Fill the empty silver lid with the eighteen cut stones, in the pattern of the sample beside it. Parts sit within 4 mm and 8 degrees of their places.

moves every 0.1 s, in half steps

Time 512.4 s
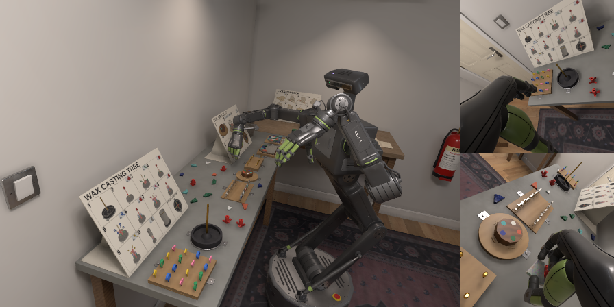C523 R523666618500600499481500402017t517524607i517568608m506545562r490543556l478542551e579614689 L556594462500600500599500515096t515512623i521394624m504394625r487393622l472396602e628604442

B507512423
B507512424
B507512425
B507512428
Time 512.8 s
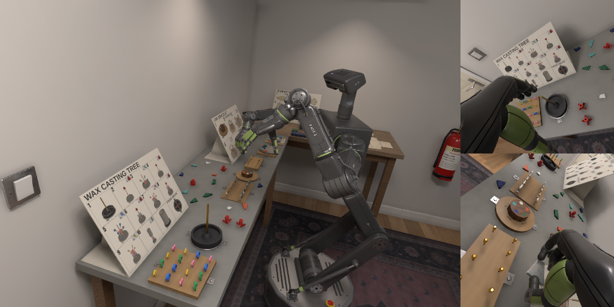C523 R534666640500600499459500409017t517524607i517567608m506545562r490543556l478542551e605614696 L530594481500600500600500492096t515512623i521394624m504394625r487393622l472396602e595604445

B506511433
B506510438
B505509446
B504507456
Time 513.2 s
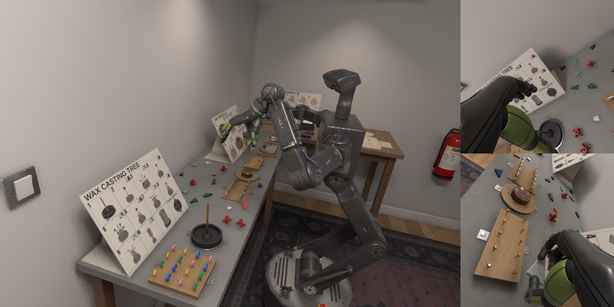C523 R546666655500600499443499418017t517524607i517567608m506545562r490543556l478542551e628614697 L514594499500600500597500474096t515512623i521394624m504394625r487393622l472396602e570604452

Ri501493497 B503505465
B502504475
B501502486
hold
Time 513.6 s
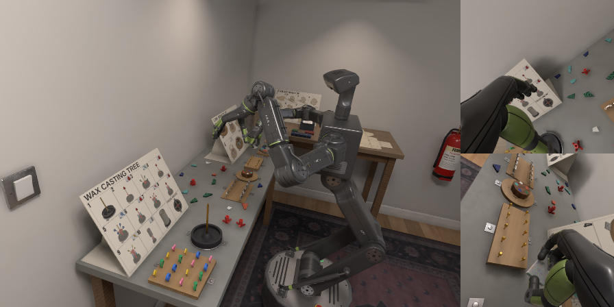C523 R551666660500600499438500422017t517524607i517568608m506545562r490543556l478542551e637614696 L508594506500600500595500468096t515512623i521394624m504394625r487393622l472396602e559604457

hold
hold
hold
hold
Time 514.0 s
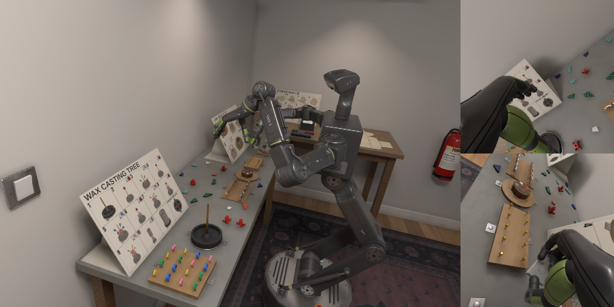C523 R551666660500600499438500422017t517524607i517568608m506545562r490543556l478542551e637614696 L508594506500600500595500468096t515512623i521394624m504394625r487393622l472396602e559604457

hold
hold
hold
R512500511500494500500
